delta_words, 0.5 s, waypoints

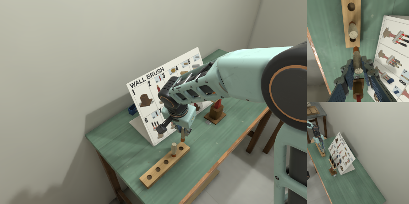R 87 622 493, 17 94 29, -84 -1 54, 19. Base. Camera 751, -3 69 73, 100 5 0

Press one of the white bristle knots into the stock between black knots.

R right 63 up 128 away 129 tipaway 2 cw 4 tipleft 5 close 9 B500500500
